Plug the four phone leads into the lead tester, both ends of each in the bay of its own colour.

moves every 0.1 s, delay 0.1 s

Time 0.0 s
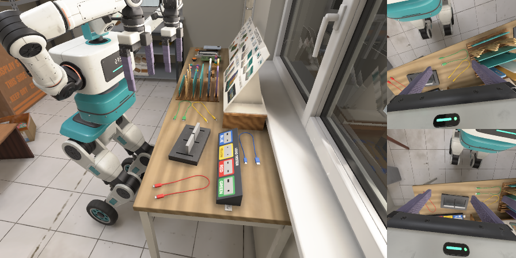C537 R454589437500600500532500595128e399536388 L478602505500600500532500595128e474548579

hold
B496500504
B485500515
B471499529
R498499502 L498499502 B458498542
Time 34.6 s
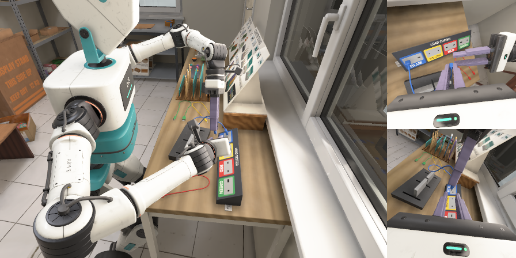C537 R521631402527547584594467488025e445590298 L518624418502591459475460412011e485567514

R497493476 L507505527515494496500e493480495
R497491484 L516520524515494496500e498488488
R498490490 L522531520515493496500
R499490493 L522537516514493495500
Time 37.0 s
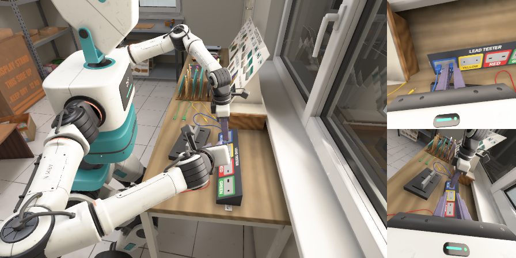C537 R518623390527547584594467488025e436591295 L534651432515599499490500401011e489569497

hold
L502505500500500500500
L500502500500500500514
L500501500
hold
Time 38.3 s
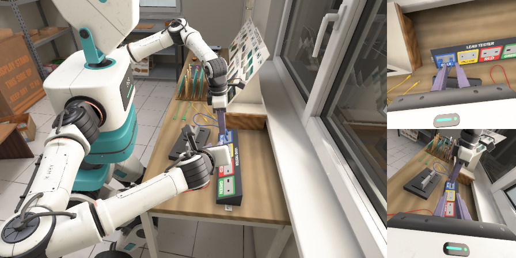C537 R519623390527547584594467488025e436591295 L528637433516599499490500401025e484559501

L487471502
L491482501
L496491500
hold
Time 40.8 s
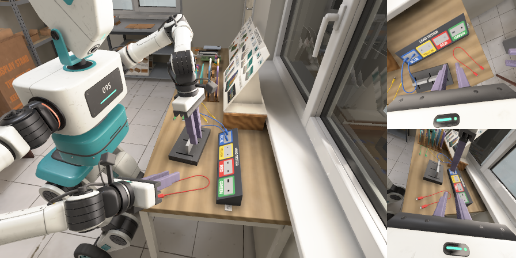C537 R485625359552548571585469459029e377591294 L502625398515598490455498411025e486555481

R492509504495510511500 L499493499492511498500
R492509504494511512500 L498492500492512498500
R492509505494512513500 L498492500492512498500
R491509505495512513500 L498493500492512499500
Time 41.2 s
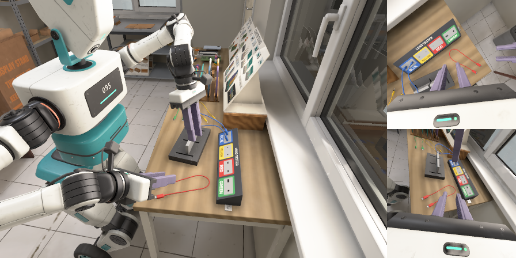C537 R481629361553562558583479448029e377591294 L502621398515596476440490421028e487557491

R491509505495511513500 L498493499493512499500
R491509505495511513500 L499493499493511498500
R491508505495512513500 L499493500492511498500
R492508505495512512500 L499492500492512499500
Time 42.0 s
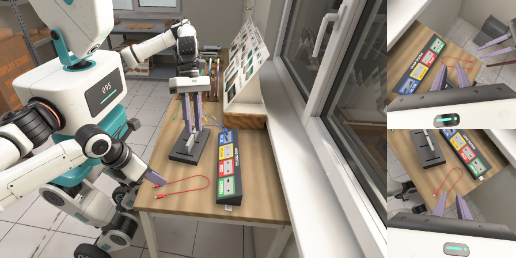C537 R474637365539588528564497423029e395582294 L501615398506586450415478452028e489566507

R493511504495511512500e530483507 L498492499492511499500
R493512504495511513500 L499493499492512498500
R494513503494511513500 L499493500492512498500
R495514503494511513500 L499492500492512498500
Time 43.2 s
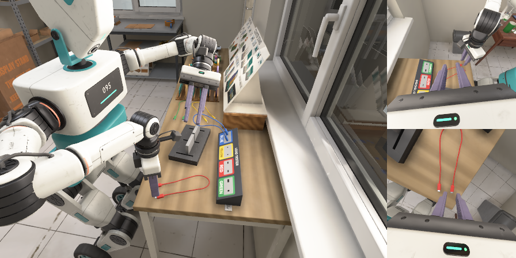C537 R468655368500600500526500403029e427574307 L499606397482567428402479504028e490582515

hold
hold
R500503500
R500508499500499500500
R500515499500498500500
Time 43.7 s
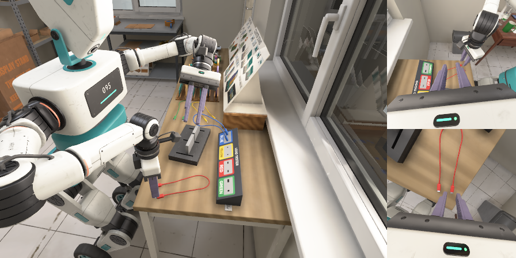C537 R468656368500600500526500403029e428575307 L499606397482567428402479504028e490582515

R500518499500498500500
R500516500
R500510500500499500500e502501501
R500505500
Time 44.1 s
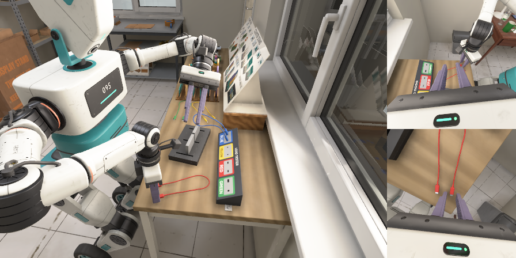C537 R468663368500600500529500404029e429578307 L499606397482567428402479504028e490582515

hold
hold
R500500500500500500471
hold
hold
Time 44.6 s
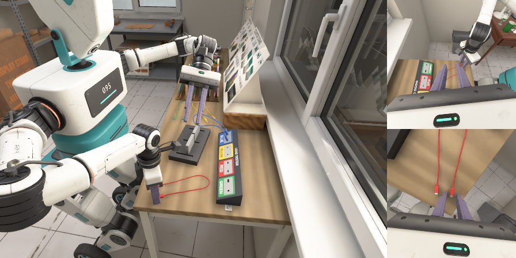C537 R468664368500600500529500404021e429577307 L499606397482567428402479504028e490582515

hold
hold
hold
hold
R500497500500499499500 L498504496499501500500
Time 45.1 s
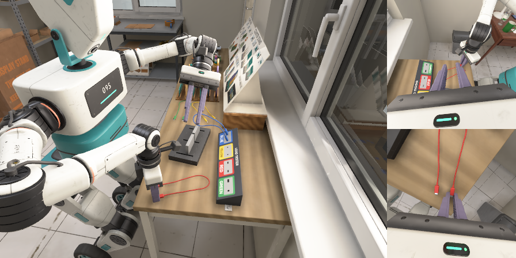C537 R468664368500600500529500404011e429577307 L499606397482567428402479504028e490582515

R501494499501497499500 L496509490498502500500
R503492498502493498500 L494513483496506499500e505508488
R505491496502488497500 L492514476494510498500
R508490495502485497500 L492513472492511498500
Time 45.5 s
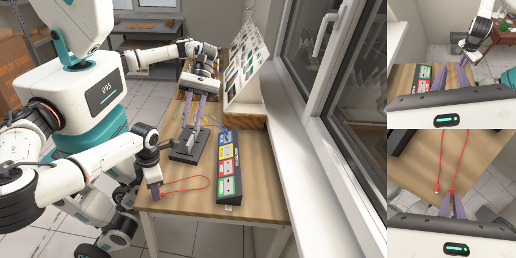C537 R469660367503600502540501408011e426577305 L496611390476563426403481514028e492586510

R510491493503485496500 L491512471492511497500
R512493492503485496500 L491512471492511497500
R513494491503485496500 L491514471492512497500
R515495490503485496500 L492519473492512497500
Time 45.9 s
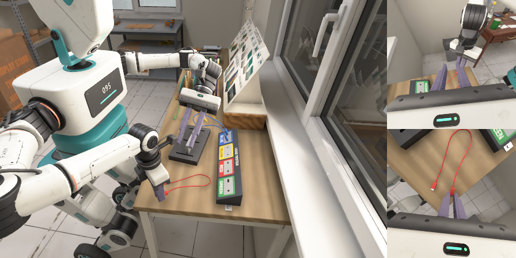C537 R474657364507599508560502420011e421578302 L492617377465555424407488534028e495595498

R515495490503484496500 L491524474492511498500
R514495490503485496500 L492532477492511498500
R513496491502486496500 L493538481492511497500
R510496493502488497500 L493540486493509498500
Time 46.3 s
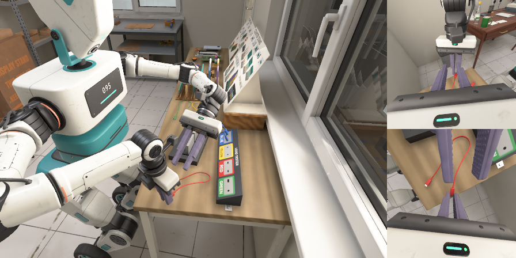C537 R481655359511598515579501438011e417580300 L488633366452547426415497553028e494609487

R508496495502491498500 L494539490495506498500
R505497497501495498500 L497530494498503499500
R503498498 L498519496
L499509499
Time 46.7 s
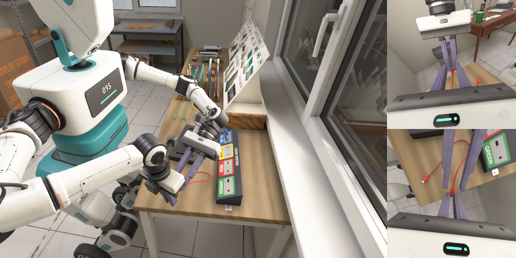C537 R483654358512598517582500443011e416581300 L487644363449545426418499557028e492617482

L500503500500500499500
hold
hold
L500503500
L500507500501500500500
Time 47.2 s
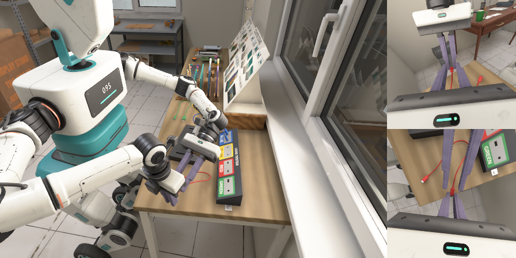C537 R483653358512598517582500443011e416581300 L487645363449545426418500557028e491618482

L500513498502500499500
L499517495502500499500
L498514495502500499500
L497508496
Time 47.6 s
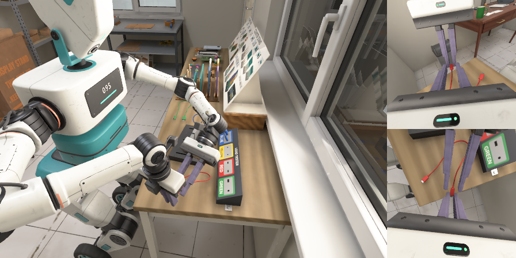C537 R483653358512598517582500443011e417581300 L487651362450547428418499557028e491619479

L498503497
L500502499
hold
L500500500500500500472
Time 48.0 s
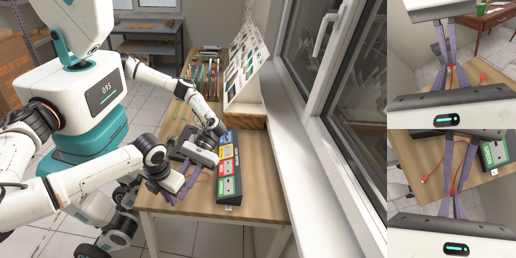C537 R483653358512598517582500443011e417581300 L486652361450548428418499557028e490619479

hold
hold
hold
hold
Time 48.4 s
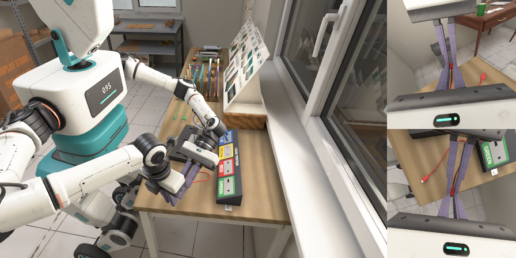C537 R483653358512598517582500443011e416581300 L486652361450548428418500557011e490619479

hold
R500500500500500500517
hold
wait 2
R499500500
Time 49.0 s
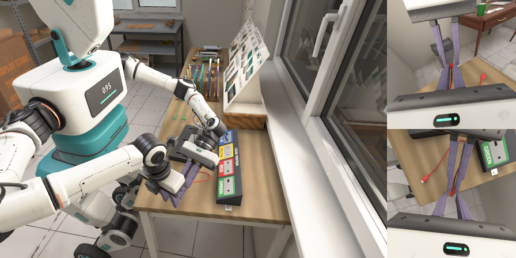C537 R483653358512598517582500443028e417581300 L486652361450548428418500557011e490619479

R496499497500501501500e498497500
R493498494499504501500e493495498
R489496497498509502500
R485495503498514504500
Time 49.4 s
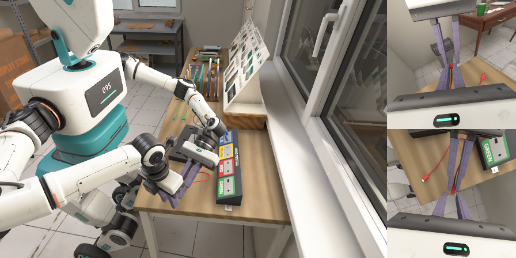C537 R481653356512598516579500439028e414579299 L486652361450548428418500557011e490619479

R483494511497516504500
R482494519497516504500
R482495526497517505500
R483497530497517505500
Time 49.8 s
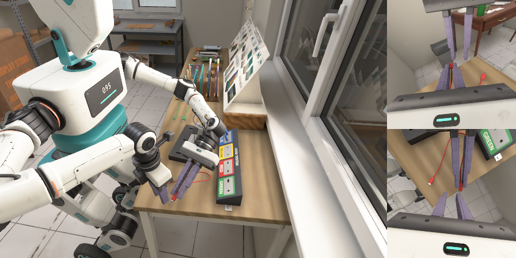C537 R473650362509599509562502422028e419576302 L486652361450548428418499557011e490619479

R485499530497517505500
R486502529497517504500
R489507525498516504500e525490519
R493510519498515504500
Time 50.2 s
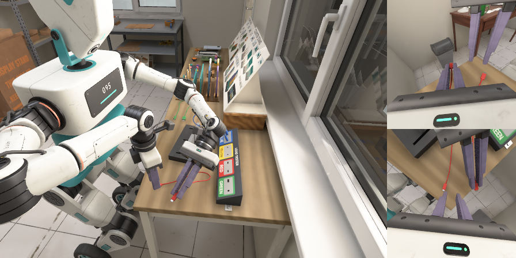C537 R467650375504600502540500408028e430570310 L486652361450548428418499557011e490619479

R496510511499511503500
R498509505500506502500
R499506502
R500502501500501500500
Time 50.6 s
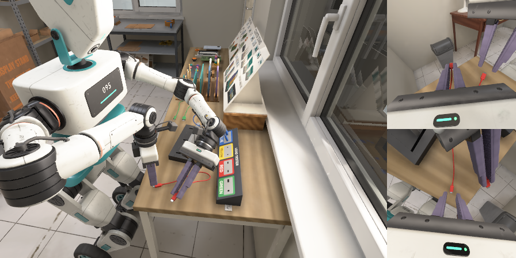C537 R465655380499600500526500404028e435571313 L486652361450548428418499557011e490619479

R500500500
hold
hold
R500503500
R500508500500499500500
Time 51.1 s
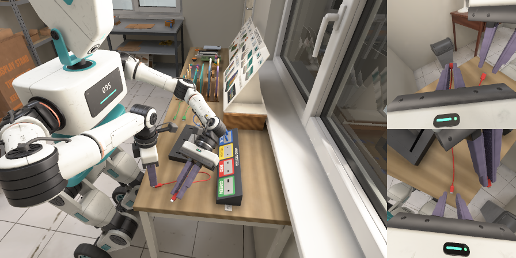C537 R465655380500600500526500403028e435571313 L486652361450548428418500557011e490619479

R499515500
R499519500
R500516500500499499500
R500510500
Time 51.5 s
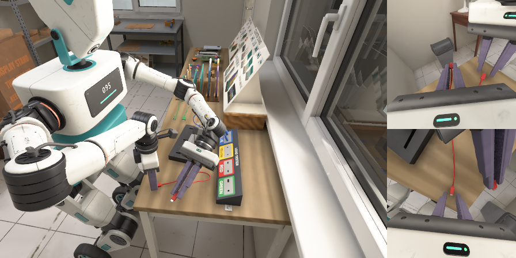C537 R465662380500600500527500404028e437575313 L486652361450548428418499557011e490619479

R500504500
hold
hold
R500500500500500500472
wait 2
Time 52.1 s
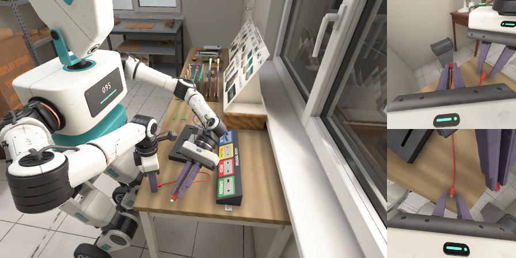C537 R465663380500600500527500404020e437575313 L486652361450548428418499557011e490619479

hold
hold
hold
R500497499 L500496501
R500491499500499500500 L501491501501499500500
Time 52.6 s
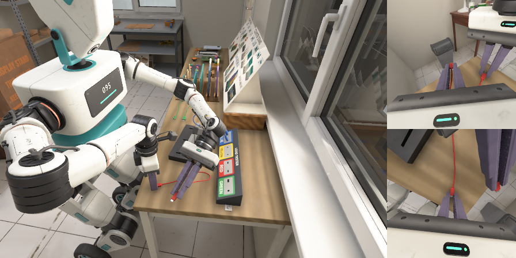C537 R465663379500600500527500404011e436575313 L486652361450548428418499557011e490619479

R501486500501494499500 L502487502503495501500
R503485499502489498500 L503486503506489502500
R504485498503485498500 L505485505507486503500e508478519
R505485498504484498500 L506485506508485504500
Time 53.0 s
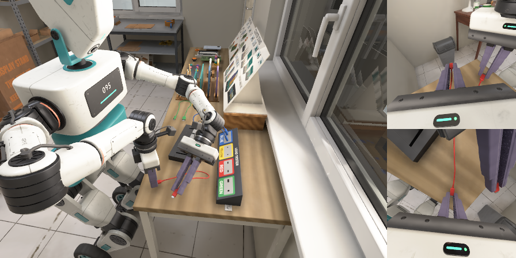C537 R466657379502600502539501408011e433573311 L487646362458552426412494547011e493612485

R507485497504484498500 L507486508508484504500
R508486496504483497500 L508488509508484504500
R509487496504483497500e488499493 L510489511508484504500
R510488496504483497500 L512490512509484504500
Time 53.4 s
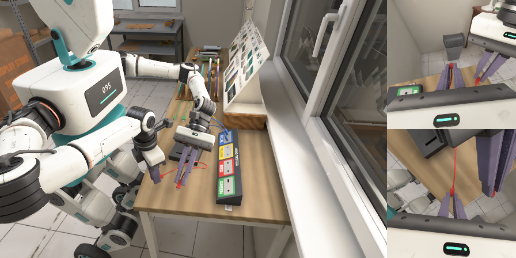C537 R469651378505599510562505421011e427573307 L491640366473559424404485522011e495600492

R511488495504483497500 L513491512509484504500
R511489495503484497500 L513492513509484504500
R512489494503484497500 L514493514509484503500
R513490495504483498500 L515493515509484503500
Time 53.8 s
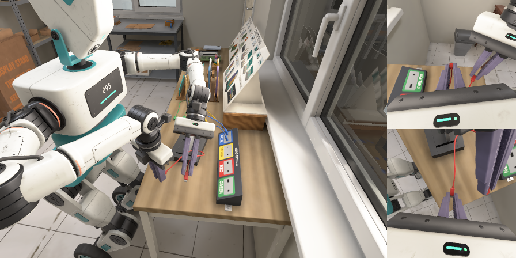C537 R474646376506598517580505440011e424575305 L496636372488568427403478495011e495587495

R514490494504483497500 L515495515508484504500
R515490493504483497500 L515496515508484504500
R515490493504483497500 L516497515509483504500
R515491493503483497500 L517498516509483503500
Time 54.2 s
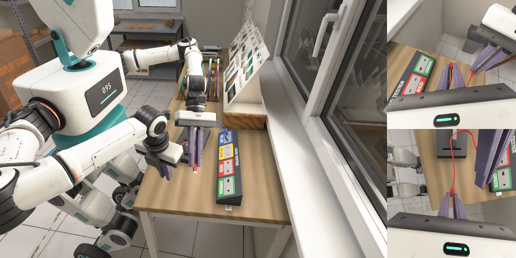C537 R481640372504597525594505467011e424577304 L504634379503577437410474465011e494577496

R516491493503484497500 L517499516509484503500
R516492494504484497500e506501503 L516500516509484504500
R517492493504483497500e507500504 L516501515508484504500
R516492492503483497500 L516503515508484503500e496484492
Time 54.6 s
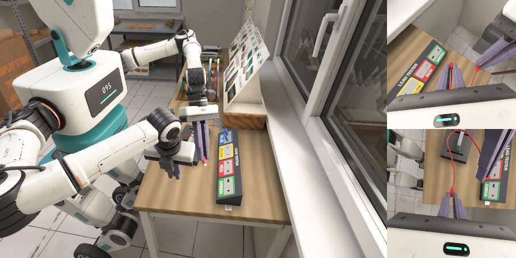C537 R488637369501595532600502492011e426578305 L511634386512585449423476440011e492570495

R517491493503483497500 L516503514509484503500
R517492493504483496500 L515504514509484503500
R516492493504483497500 L515506514509484504500
R517491493503484497500 L515506512508484504500
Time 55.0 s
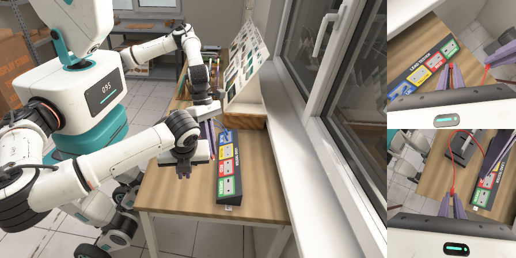C537 R495633366497593536599497515011e432579308 L517636392518591463440480423011e491565490

R517492493503484497500 L514507511508484503500
R516492492503483497500 L512508511509484503500
R516491493504483497500 L512509509509484503500
R516491494504483497500 L511510508508484503500
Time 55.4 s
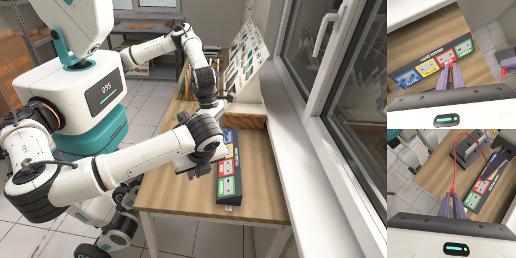C537 R502629363491591540591492540011e439580314 L523639397520596480462489408011e490564481

R515491493503484497500 L509511506508484503500
R514491494503484496500 L509512505508484503500
R513491494502487497500 L507512503507488503500
R511492495501493499500 L505512502504494501500
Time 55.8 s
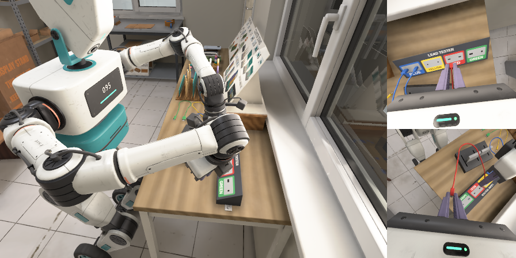C537 R509625360485589542578485560011e447579323 L528644400517598496486499401011e490567470

R508493497 L503509501501497500500
hold
L501500500
hold
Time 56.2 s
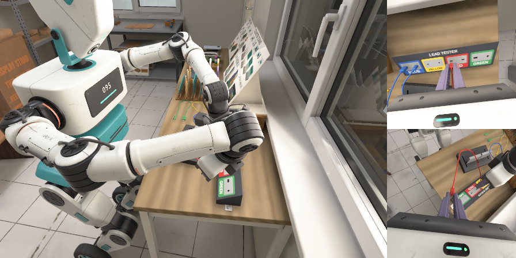C537 R511623359483589542576484563011e449578326 L529647400517599499490501401011e490568469

L500500500
hold
hold
L501501500501500501500
L502503500501500503500
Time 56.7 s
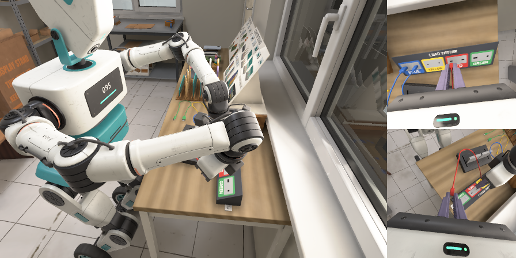C537 R511623359483589542576484563011e449578326 L529647400515599500490502401011e490569469

L502505499
L502505499
L502505500
L502505500
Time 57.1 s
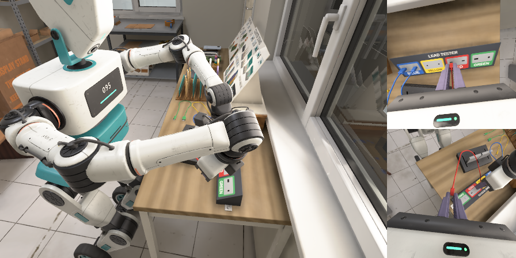C537 R511623359483589542576484563011e449578326 L530649400514599500490501401011e490571468

L503507500
R500500500500499500500 L503509500
L504511500
L505513500
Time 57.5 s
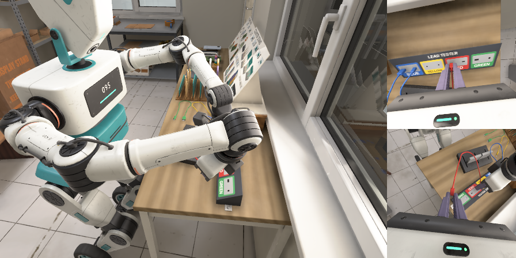C537 R511622359483589542575484564011e449578326 L530650400514599500490501401011e490572467

L505512500
hold
hold
L502505500
L500501500500500500514
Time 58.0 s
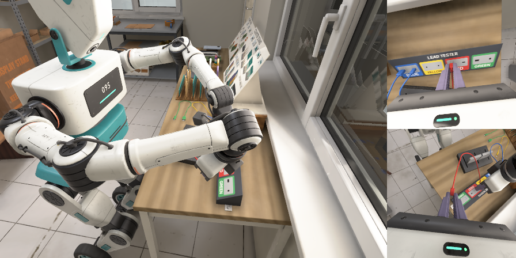C537 R511623359483589542575484564011e449578326 L531651400514599500490501401011e490572467

hold
hold
hold
L500500500
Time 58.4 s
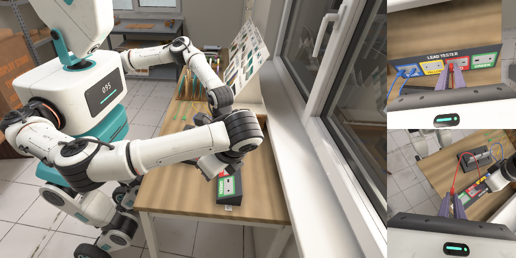C537 R511623359483589542575484564011e449578326 L531651400514599500490501401025e490572467

hold
R500500501 L500498500
R500501504 L497493500500501499500
R499501508 L493487500499502498500
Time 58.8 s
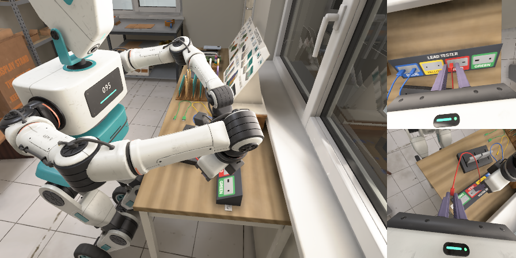C537 R511623360483589542575485564011e449578326 L530650400514599500489502401025e490571468

R498501512 L489478500498506495500
R498501516 L486471500497510491500
R498501518 L483467500497512490500
R498502519 L481466500497512489503e490470521
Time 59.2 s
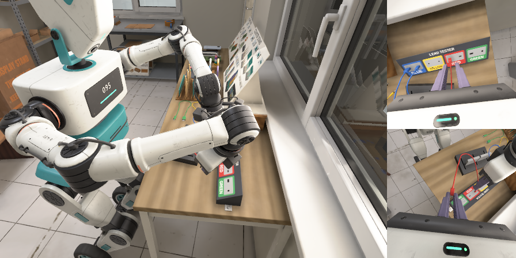C537 R510623366483589541575485564011e449578326 L524638400526596493476500403025e488561476

R497502519501500500500 L481466499497512489500e488471520
R497501519 L480467499497513489500
R498501519 L480469499496513489500
R498502519 L481472498496512490500
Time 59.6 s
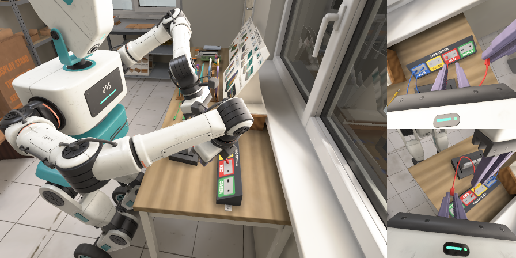C537 R509624375483589542575484564011e450579326 L515623399540590481457500410028e483549485

R498502519 L482475498497512490500
R498502519e501497503 L483478498497513489500
R497502519 L484482499497513489500
R497501519 L486486499496512489500
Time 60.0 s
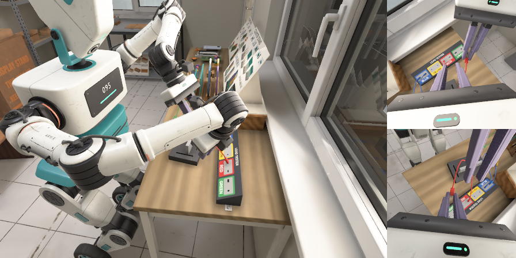C537 R508625384483589542575484564011e451578328 L507613398550580468441505419028e479543493

R498502519 L488492500496512489500
R498502519 L490498501497512489500
R498501518 L493505501497512489500
R498501517 L496510501497511490500e502507514
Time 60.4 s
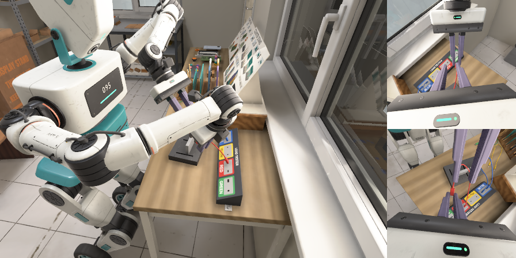C537 R507626392483589542575484564011e453578330 L503611398556569454428513431028e478544500

R498502514 L498513502498508494500e503507509
R499501510 L499512502499504497500
R499500506 L499508501
hold
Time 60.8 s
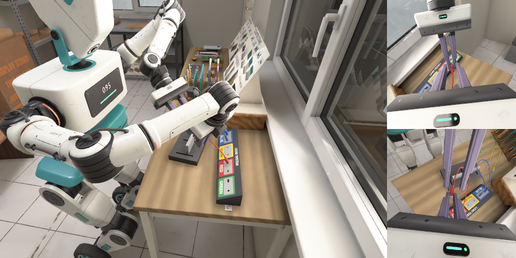C537 R506626397483589542575484564011e453579332 L502616399557564448424516437028e479546503

R500500500
hold
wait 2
L500503501
L500508502
